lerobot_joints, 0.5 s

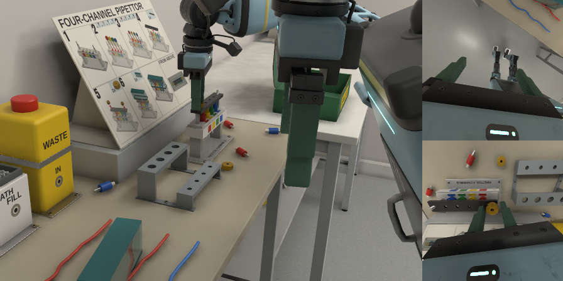R joints 145 72 -116 103 -81 91 32, 463 -441 144, -1 -1 -100, 5 100 -1, 34. L joints 7 129 60 129 -40 90 -114, 291 222 325, 0 0 -100, 0 -100 0, 110. Torso joints 414. Base. Camera 330 660 502, 8 -92 -38, -99 -10 4
{"right_j1.pos": 145.1, "right_j2.pos": 71.8, "right_j3.pos": -116.1, "right_j4.pos": 102.5, "right_j5.pos": -81.4, "right_j6.pos": 90.7, "right_j7.pos": 31.5, "right_grip.pos": 31, "left_j1.pos": 7.4, "left_j2.pos": 128.9, "left_j3.pos": 60.3, "left_j4.pos": 128.9, "left_j5.pos": -39.9, "left_j6.pos": 90.2, "left_j7.pos": -113.9, "left_grip.pos": 100, "t1.pos": 413.9, "forward.pos": 0.0, "left.pos": 0.0, "turn_left.pos": 0.0}

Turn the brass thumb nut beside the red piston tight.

{"right_j1.pos": 141.8, "right_j2.pos": 72.2, "right_j3.pos": -112.4, "right_j4.pos": 102.4, "right_j5.pos": -82.1, "right_j6.pos": 91.6, "right_j7.pos": -32.5, "right_grip.pos": 31, "left_j1.pos": 7.2, "left_j2.pos": 128.9, "left_j3.pos": 60.2, "left_j4.pos": 129.1, "left_j5.pos": -40.0, "left_j6.pos": 89.9, "left_j7.pos": -113.9, "left_grip.pos": 100, "t1.pos": 415.6, "forward.pos": -0.1, "left.pos": -0.1, "turn_left.pos": 0.0}
